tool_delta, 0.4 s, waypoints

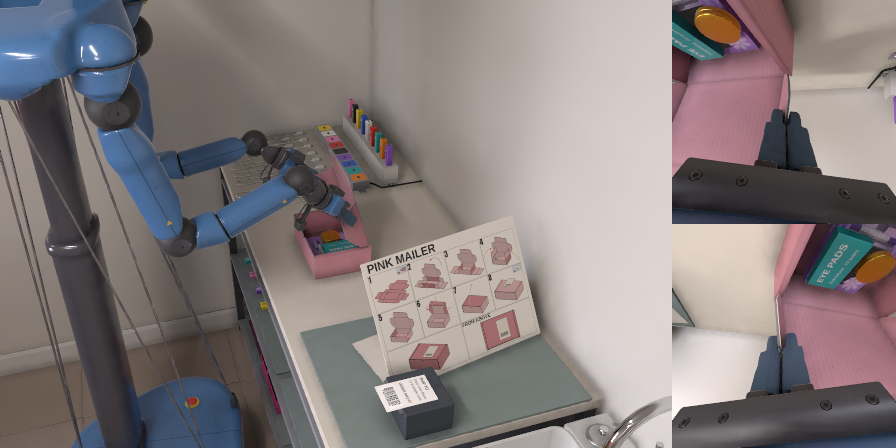R 13 1059 1668, 54 75 38, -67 11 74, 7. L -69 1078 1906, 83 56 -5, 13 -10 99, 6. Base. Camera 1238, -1 54 84, 100 2 0

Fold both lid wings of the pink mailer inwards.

R503513502515496525497 L502486501479496480494 B500500500
